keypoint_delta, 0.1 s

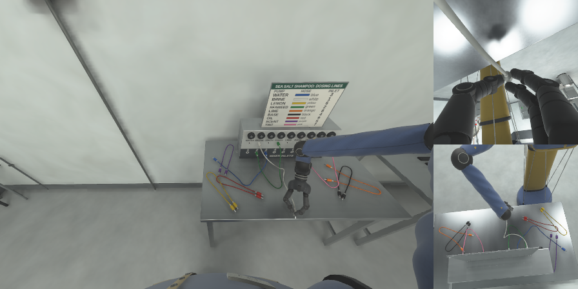R 432 824 336, -15 76 -64, 86 -22 -47, 4, tips 0 -14 175, 15 18 178, -15 9 178. Base. Camera 1747, 0 68 73, 100 1 0

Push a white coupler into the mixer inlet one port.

R493495509479498507468500506t500521490i500476489m500481490
